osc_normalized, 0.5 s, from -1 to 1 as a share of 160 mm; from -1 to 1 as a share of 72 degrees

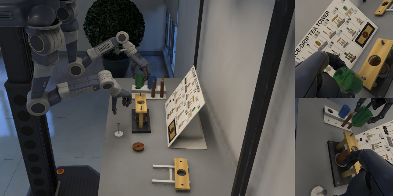R 342 -30 151, 1 0 -100, 60 80 0, 72, tips 15 3 124, 24 90 125, 7 90 125, -10 40 66, -22 39 59. L 446 162 223, 0 0 -100, -86 51 0, 47, tips 15 -16 124, 24 -78 126, 6 -77 125, -11 -43 56, -22 -41 51. Base. Camera 384 -1288 939, 6 86 -50, 100 -6 2

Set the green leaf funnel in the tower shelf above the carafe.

[-0.066, -0.070, -0.300, 0.004, 0.005, 0.207, -0.51, 0.000, 0.000, 0.000, 0.000, 0.000, 0.000, 0.000, 0.000, 0.000, 0.000, 0.000, 0.000, 0.000, 0.000, 0.000, 0.006, -0.532, -0.112, 0.000, 0.000, 0.000, 0.34, 0.000, 0.000, 0.000, 0.000, 0.000, 0.000, 0.000, 0.000, 0.000, 0.000, 0.000, 0.000, 0.000, 0.000, 0.000, 0.000, 0.000, 0.000]
